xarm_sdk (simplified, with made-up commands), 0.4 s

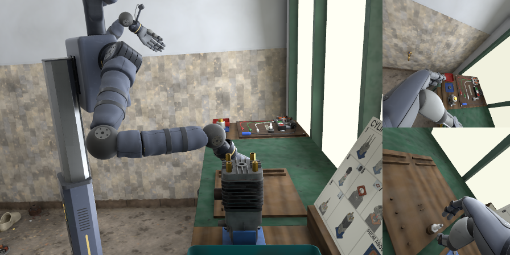R 325 -522 97, 0 0 -100, 100 -3 0, 38, tips 15 20 124, 24 73 126, 6 74 125, -10 40 66, -21 39 60. L 479 371 555, 64 -54 -54, -44 -84 32, 96, tips 15 12 123, 21 -106 124, 4 -106 125, -13 -107 122, -28 -104 102. Base. Camera -273 -1347 576, 45 86 -26, 88 -48 -7
right.set_servo_cartesian([324.7, -522.5, 96.7, -179.8, 0.3, 88.1])
right.set_gripper_position(338)
right.move_thumb(14.7, 20.2, 124.3)
right.move_index(23.8, 73.3, 125.5)
right.move_middle(5.9, 73.6, 125.4)
right.move_ring(-9.9, 40.3, 66.2)
right.move_little(-20.9, 39.4, 59.6)
left.set_servo_cartesian([479.4, 370.9, 554.6, 149.8, -50.9, -3.5])
left.set_gripper_position(850)
left.move_thumb(15.0, 12.0, 123.1)
left.move_index(21.1, -105.6, 124.2)
left.move_middle(3.9, -106.2, 125.3)
left.move_ring(-12.6, -106.9, 121.5)
left.move_little(-28.2, -104.4, 102.2)
base.move(0.0, 0.0, 0.0)

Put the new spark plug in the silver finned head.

right.set_servo_cartesian([325.0, -521.9, 93.1, -180.0, 0.3, 88.0])
right.move_thumb(14.8, 20.0, 124.3)
right.move_index(24.0, 72.9, 125.7)
right.move_middle(5.8, 73.8, 125.4)
right.move_ring(-9.9, 40.3, 66.3)
right.move_little(-20.6, 39.4, 59.7)
left.set_servo_cartesian([479.0, 371.3, 554.9, 149.7, -50.9, -3.5])
